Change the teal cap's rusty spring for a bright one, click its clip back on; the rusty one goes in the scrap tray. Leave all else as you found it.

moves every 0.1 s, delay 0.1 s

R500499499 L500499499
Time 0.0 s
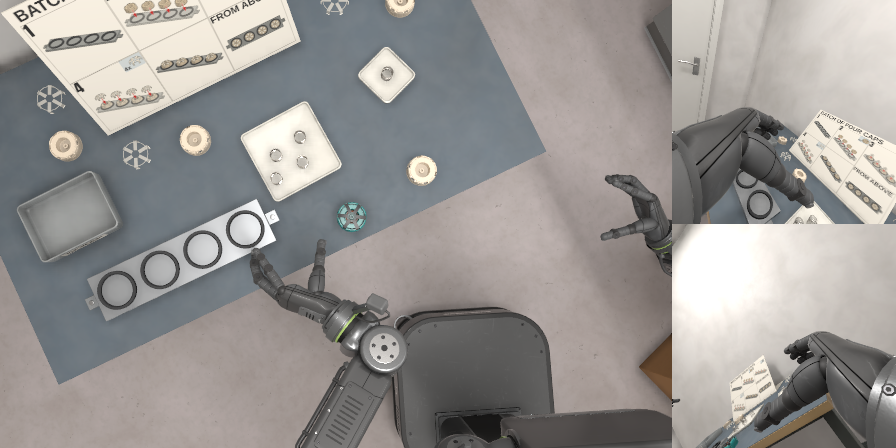C587 R624758269400492501504464593081t513490603i518589604m503590605r489590602l476588586e719763197 L484721252478541588597520515081t513510603i518411604m503411605r489410602l476412586e485690153

R500497499 L500497499
R500492499e500493500 L500492499e500493501
R500484499e500484500 L501484499e500484501
R501475499e500476500 L501475499e500476500
R501467499e501471500 L501467499e501471499
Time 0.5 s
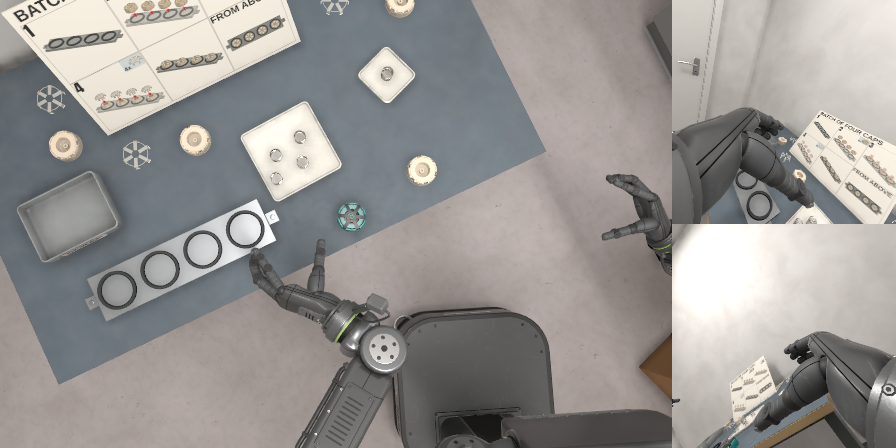C587 R624756269400492501504464593081t513490603i518589604m503590605r489590602l476588586e719761197 L484719252478541588597520515081t513510603i518411604m503411605r489410602l476412586e485688153

R501467499e501471500 L500466499e501471499
R500468499e500471500 L500468499e501471499
R500471499e500472500 L500471499e500472500
R500471499e500472500 L500472499e500472500
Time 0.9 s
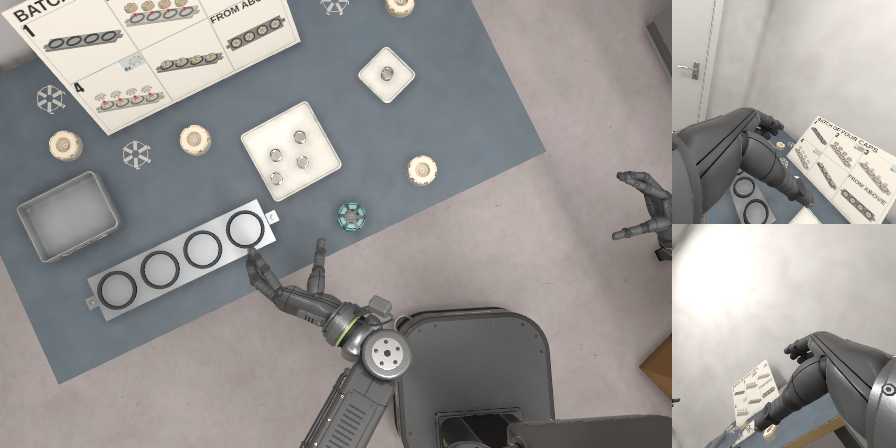C587 R624747269400492501504464593081t513490603i518589604m503590605r489590602l476588586e719752197 L484709252478541588597520515081t513510603i518411604m503411605r489410602l476412586e485679153

R500472499e500473500 L500472499e499473500
R500472499e500472500 L500472498e499473500
R500471499e500472500 L501471498e499472501
R500471499e500471500 L501470499e500471501
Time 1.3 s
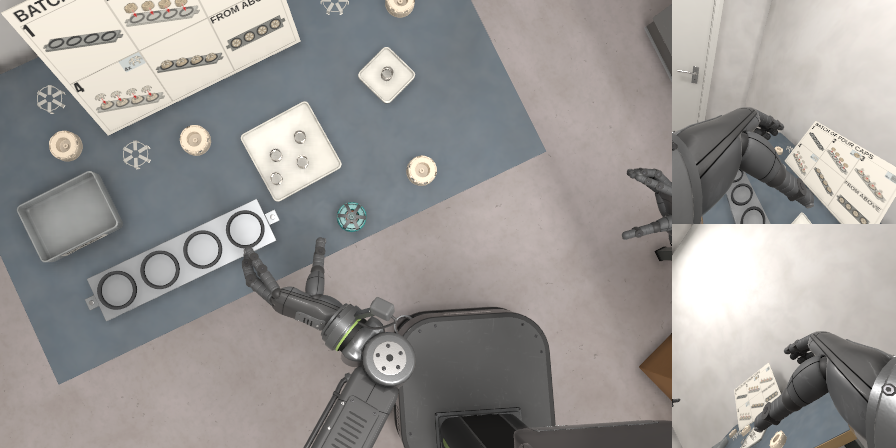C587 R624738269400492501504464593081t513490603i518589604m503590605r489590602l476588586e719743197 L484701252478541588597520515081t513510603i518411604m503411605r489410602l476412586e485671153

R501473499e500472500 L501473499e499472502
R501479499e499475500 L500479499e498475503
Re499483500
R500494499
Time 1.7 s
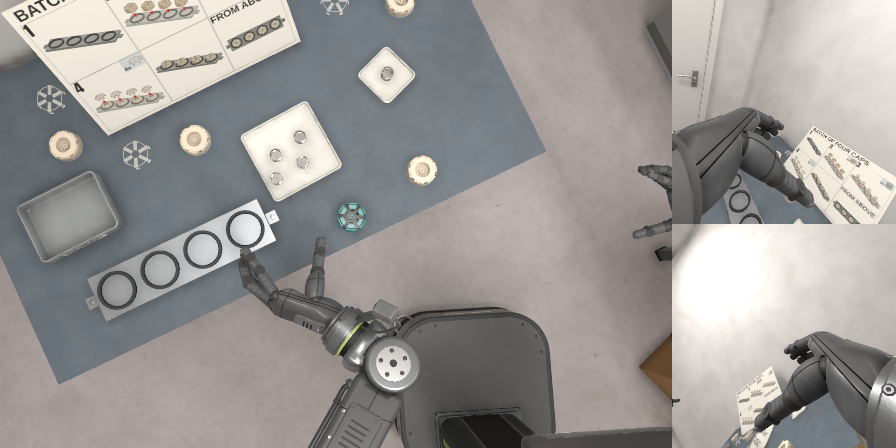C587 R624730269400492501504464593081t513490603i518589604m503590605r489590602l476588586e719735197 L484692252478541588597520515081t513510603i518411604m503411605r489410602l476412586e485662153

hold
hold
hold
B501501501
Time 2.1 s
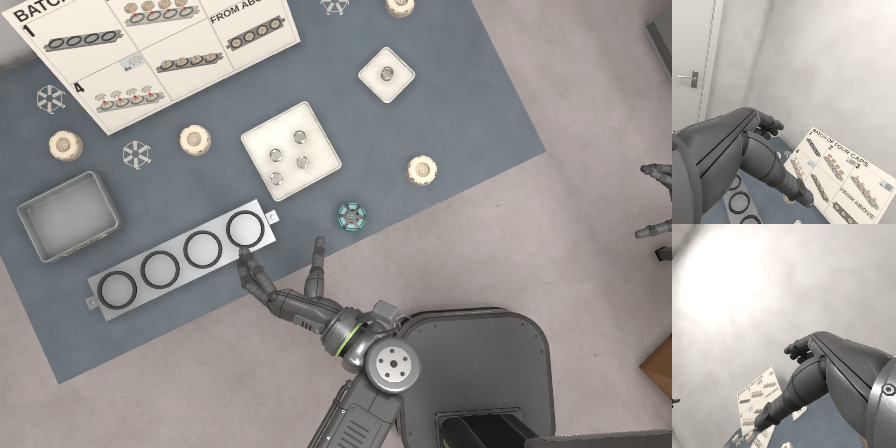C587 R624729269400492501504464593081t513490603i518589604m503590605r489590602l476588586e719733197 L484691252478541588597520515081t513510603i518411604m503411605r489410602l476412586e484660153

B503508508
L500499499 B508520520
B514534534
B519545546
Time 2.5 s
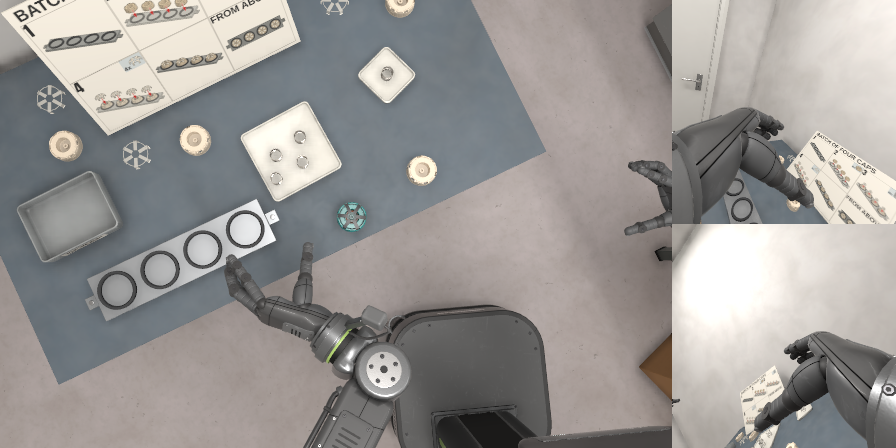C587 R616728271400491498501464593081t513490603i518589604m503590605r489590602l476588586e714733201 L478690249474541588596521518081t513510603i518411604m503411605r489410602l476412586e481660152

B522554555
B523559559
B523560560
B522556557
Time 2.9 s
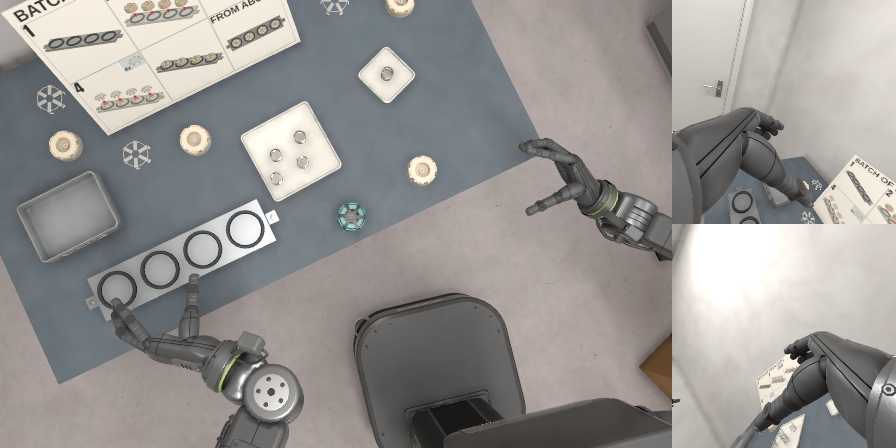C587 R573729279402492482486464592081t513490603i518589604m503590605r489590602l476588586e685733224 L439691237461541582592520533081t513510603i518411604m503411605r489410602l476412586e461660141

B519549551
B516540541
B511528528
B506514514
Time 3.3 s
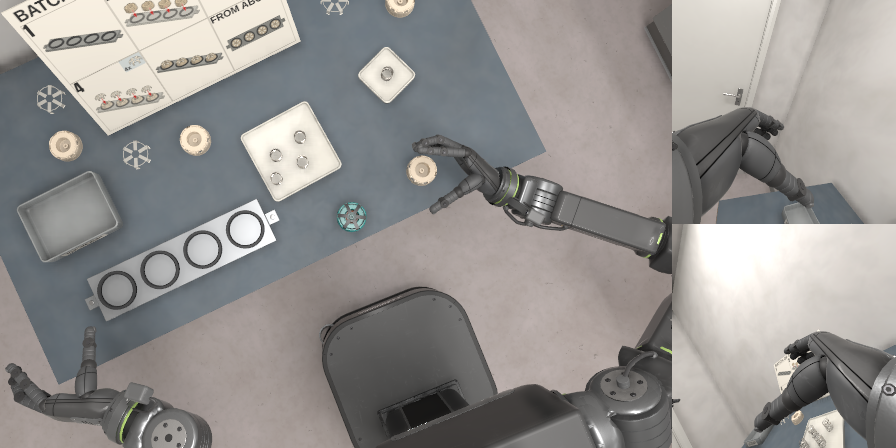C587 R536728280405492469474464589081t513490603i518589604m503590605r489590602l476588586e652732241 L409691219451541577587520545081t513510603i518411604m503411605r489410602l476412586e443660126

hold
hold
hold
hold
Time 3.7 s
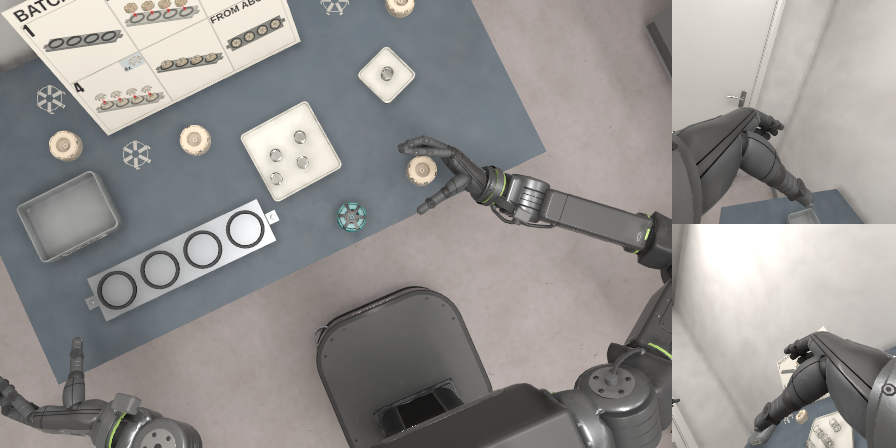C587 R534728280406492468473464589081t513490603i518589604m503590605r489590602l476588586e647732243 L408691217449541576586520546081t513510603i518411604m503411605r489410602l476412586e440660124

hold
hold
hold
hold
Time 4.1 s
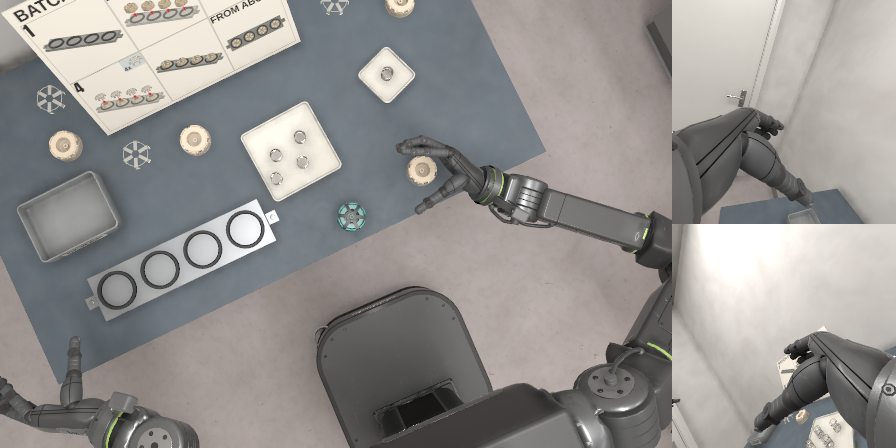C587 R532728280406492468473464589081t513490603i518589604m503590605r489590602l476588586e646733244 L406691217450541576586520546081t513510603i518411604m503411605r489410602l476412586e440660124

hold
Li499500500m500511500r500504501
Li497500500m500533492r500524499l501513505
Li496500500m501548473r501551481l504539502
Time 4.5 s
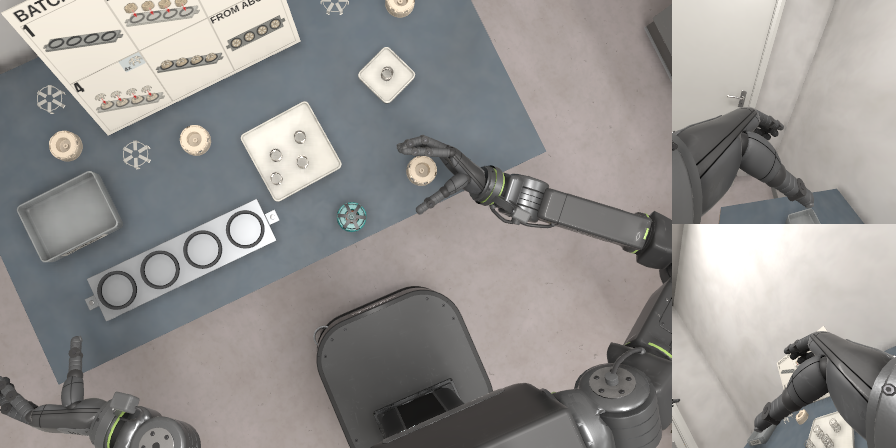C587 R533728280406492468473464589081t513490603i518589604m503590605r489590602l476588586e646733244 L407691217450541576586520546081t513510603i517411604m503417605r489413603l476412586e440660124

Li496500500m502539461r502550460l506553481
Lm502519466r503529457l505540461
Lm501505482l503516465
Ll501501483
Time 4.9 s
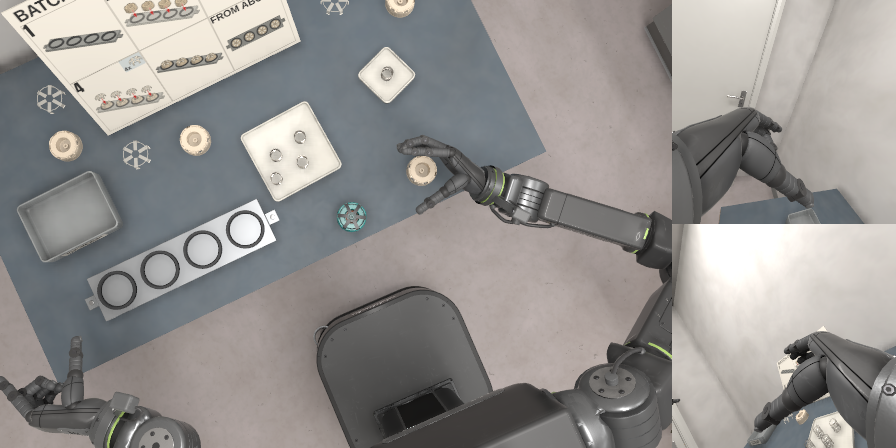C587 R533728280406492468473464589081t513490603i518589604m503590605r489590602l476588586e646733244 L407691217450541576586520546060t513510603i513412604m505463565r492467562l482469561e440660124

Lr500499497l500499494
Lr500500498l500499497
Ri499500500m500489500r500496501
Ri497500500m500467492r500476499l501487505 Lr500500499
Ri496500500m501452473r501449481l504461502
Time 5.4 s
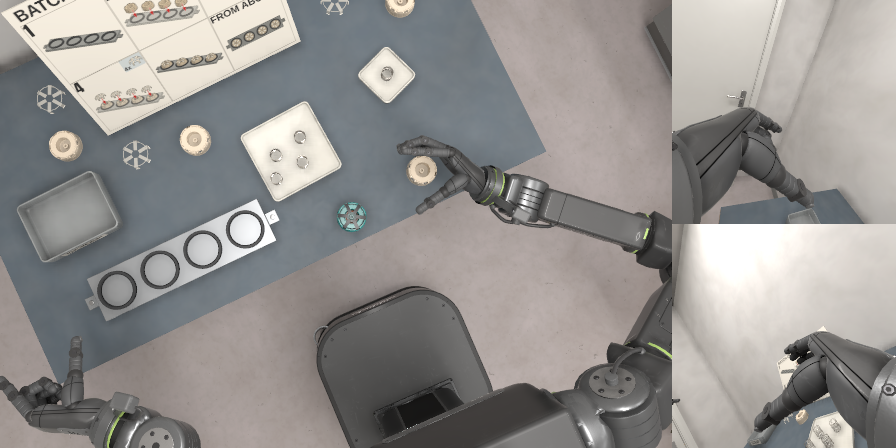C587 R533728280406492468473464589081t513490603i517589604m503583605r489587603l476587586e646733244 L407691217450541576586520546060t513511603i513412604m505464563r491467556l482467550e440660124

Ri496500500m502461461r502451459l506447481
Rm502481466r503472456l505460461
Rm501495482r502493472l503484465
Rr500500490l501499483
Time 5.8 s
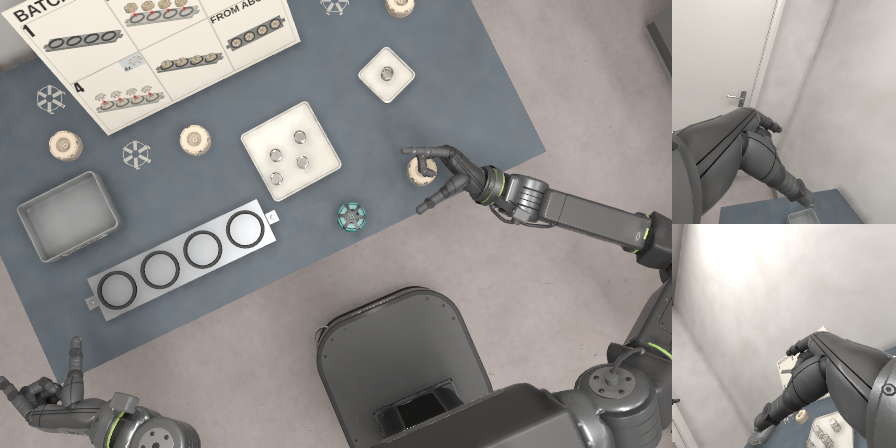C587 R533728280406492468473464589061t513490603i513589604m505537565r492534561l482531561e646733244 L407691217450541576586520546060t513511603i513412604m505464563r491466555l482467550e440660124

Rr500500498l500501494
Rr500500499l500501497
R501497500497499501500
R501494501491498504500
R502489503482497508500
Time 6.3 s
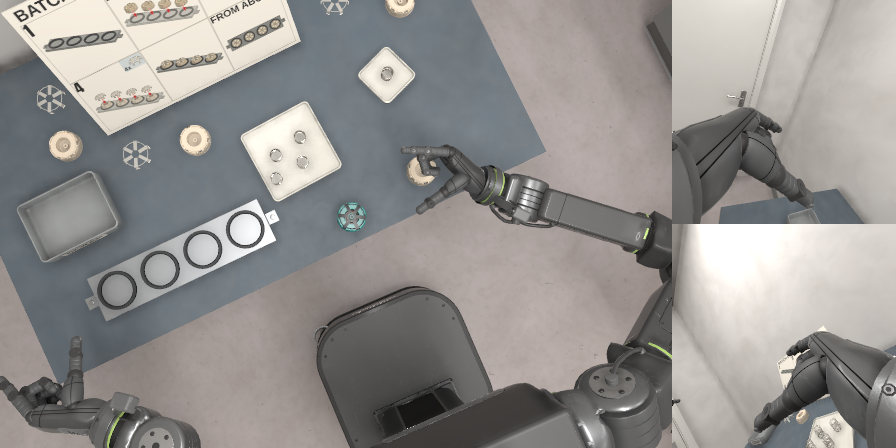C587 R533728280406491468473465590061t513489603i513589604m505537563r492534556l482533550e646732244 L407691217450541576586520546060t513511603i513412604m505464563r491466555l482467550e440660124

R503484505472496512500
R505480509462494516500e499499502
R507477513453491521500e499498503
R509476518443489525500e499497503
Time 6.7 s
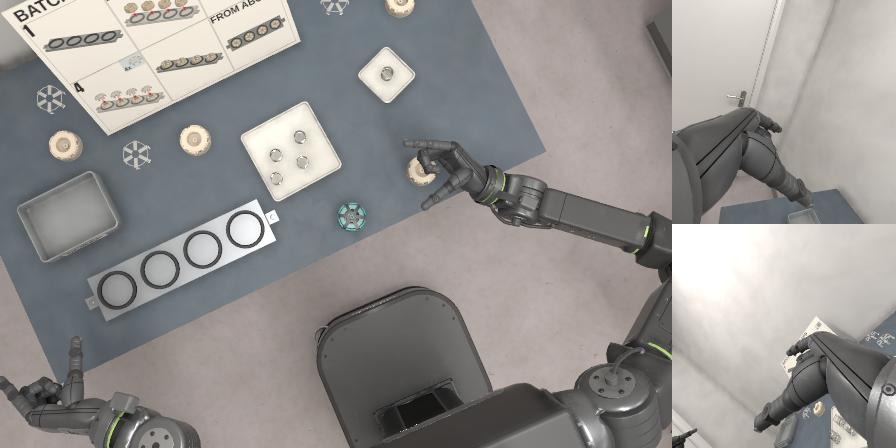C587 R534723282410469469471489595061t513489603i513589604m505537563r492534556l482533550e646733244 L407691217450541576586520546060t513511603i513412604m505464563r491466555l482467550e440660124

R510476522435487530500e498498503
R511480525427485534500e498498503
R511487528420484538500e498498504
R510496529414483541500e498498504
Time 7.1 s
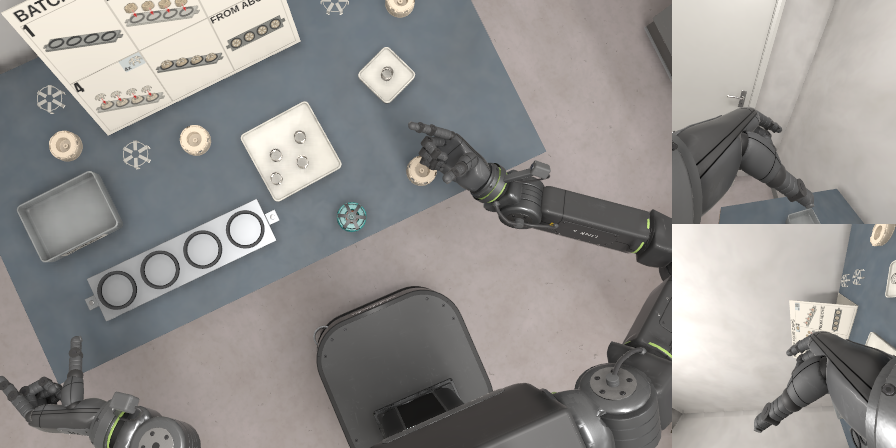C587 R538714290431428495453539579061t513489603i513589604m505537563r492534556l482533550e646732245 L407691217450541576586520546060t513511603i513412604m505464563r491466555l482467550e440660124

R508507528409482544500e498497504
R505517523405483547500e498497504
R500527515402484549500e498496504
R496535505400486550500e497496505
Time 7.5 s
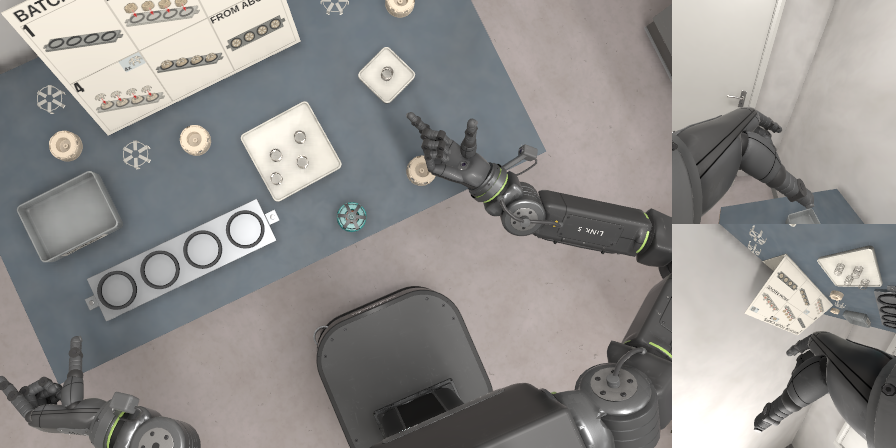C587 R541716300465429561417554515061t513489603i513589604m505537563r492534556l482533550e645731246 L407691217450541576586520546060t513511603i513412604m505464563r491466555l482467550e440660124

R493539497399490550500e497496505
R492540492399496550500e496497506
R493537491400504550500e495497507
R495534490402511547500e493498507
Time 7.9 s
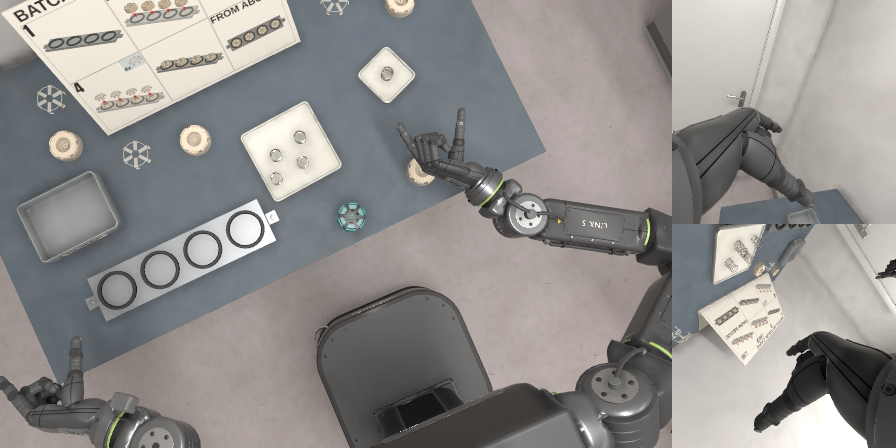C587 R540728302478494597403500478061t513489603i513589604m505537563r492534556l482533550e645730247 L407691217450541576586520546060t513511603i513412604m505464563r491466555l482467550e440660124

R495528488406516544500e493497508
R495523483411519539500e493498507
R494517477416520534500e493499507
R493510474423520529500e493499507
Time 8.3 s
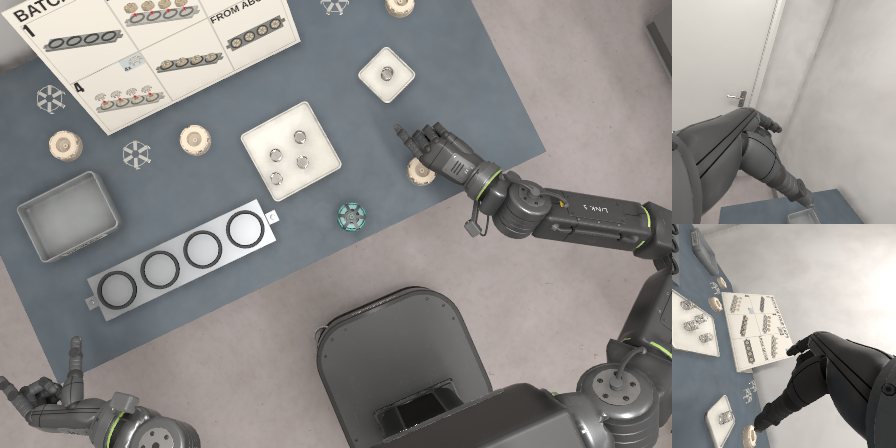C587 R537742297469576557422446530061t513489603i513589604m505537563r492534556l482533550e643730249 L407691217450541576586520546060t513511603i513412604m505464563r491466555l482467550e440660124

R493505471430519523500e494500506
R493501472438517519500e493499506
R494498473446515514500e494499505
R495497477455512511500e495499504
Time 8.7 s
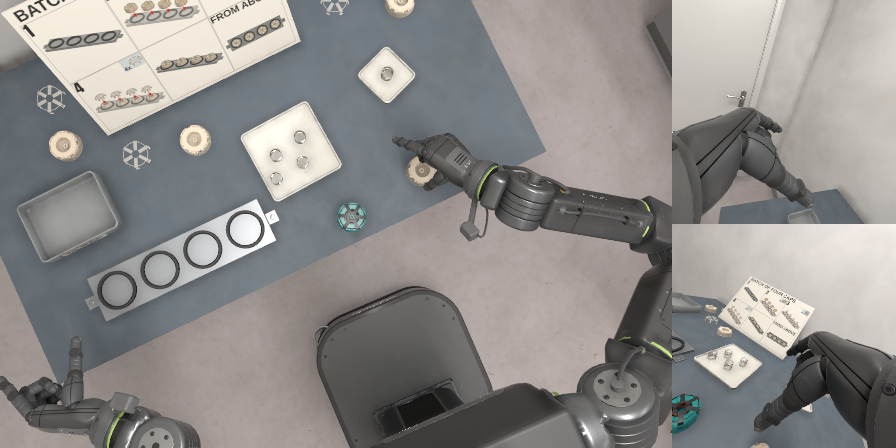C587 R534744287452588501446469578061t513489603i513589604m505537563r492534556l482533550e641730251 L407691217450541576586520546060t513511603i513412604m505464563r491466555l482467550e440660124

R497496481465509507500e496499503
R498496486475506505500e497499503
R499497491485504503500
R500498495
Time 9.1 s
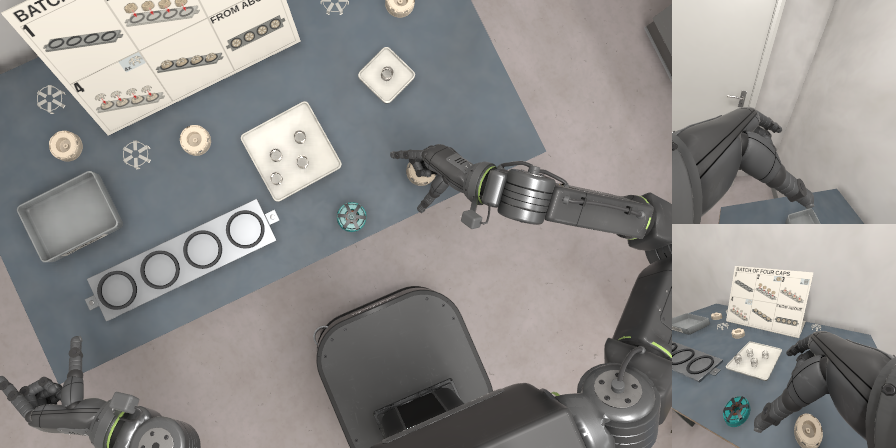C587 R533743281443578475456497590061t513489603i513589604m505537563r492534556l482533550e639729252 L407691217450541576586520546060t513511603i513412604m505464563r491466555l482467550e440660124

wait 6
R501499499
hold
hold
L501500499
L501503500500500498500
L502509501501501493500
